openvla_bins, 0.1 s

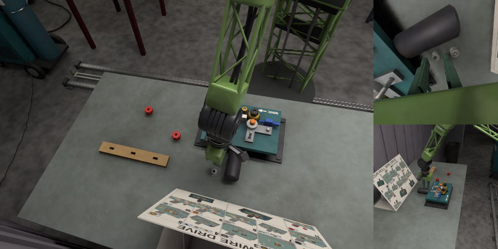R 108 115 831, 10 53 84, -43 78 -44, 30. Base. Camera 1648, -10 -53 -84

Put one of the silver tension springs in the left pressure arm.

129 131 133 128 128 128 74 128 128 128
